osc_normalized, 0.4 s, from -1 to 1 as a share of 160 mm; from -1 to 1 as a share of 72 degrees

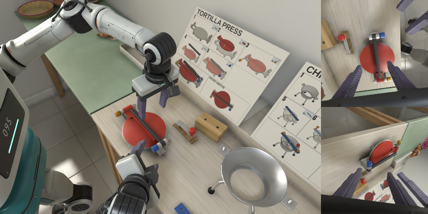R 463 -37 148, 26 77 -59, -31 64 70, 72. L 504 110 184, -7 16 -98, -90 -43 -1, 72. Base. Camera 432 -379 742, 13 66 -74, 98 -20 0

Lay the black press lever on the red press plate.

[0.003, -0.008, 0.012, 0.000, 0.000, 0.000, -0.36, 0.002, 0.006, 0.011, 0.000, 0.000, 0.000, -0.48, 0.000, 0.000, 0.000]
